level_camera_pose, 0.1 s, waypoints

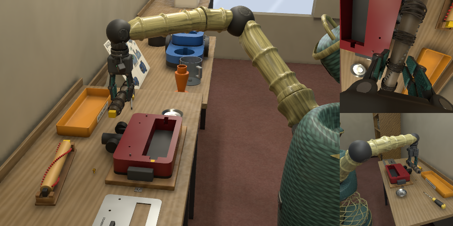R -165 620 1400, 1 100 -1, -99 1 13, 46. Camera 744, 1 44 90, 100 -2 0
R459655600501600499401501513046

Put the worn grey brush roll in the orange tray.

R449655610500600500401500513037
